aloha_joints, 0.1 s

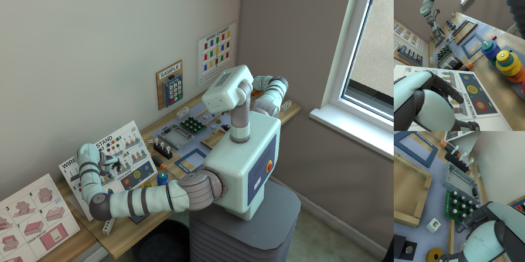R joints 11 80 -29 70 148 -64 -68, 387 -537 66, 1 1 -100, 65 76 2, 25, tips 13 14 105, 13 66 105, 6 37 62. L joints 68 53 -63 82 134 -77 -41, 510 146 176, 0 0 -100, 9 100 0, 22, tips 13 -15 105, 13 -63 105, 5 -37 62. Torso joints 289. Base. Camera -379 940 1441, 39 -63 -67, -85 -52 0
[1.190, 0.920, -1.106, 1.423, 2.344, -1.349, -0.711, 0.27, 0.013, -0.015, 0.105, 0.013, -0.063, 0.105, 0.005, -0.037, 0.062, 0.191, 1.402, -0.512, 1.224, 2.587, -1.109, -1.190, 0.31, 0.013, 0.014, 0.105, 0.013, 0.066, 0.105, 0.006, 0.037, 0.062, 0.289, 0.000, 0.000, 0.000]

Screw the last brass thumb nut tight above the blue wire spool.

[1.188, 0.919, -1.106, 1.421, 2.344, -1.349, -0.713, 0.27, 0.013, -0.016, 0.105, 0.013, -0.063, 0.105, 0.005, -0.037, 0.062, 0.221, 1.304, -0.494, 1.105, 2.528, -1.165, -1.221, 0.31, 0.013, 0.013, 0.105, 0.013, 0.065, 0.106, 0.006, 0.037, 0.062, 0.289, 0.000, 0.000, 0.000]
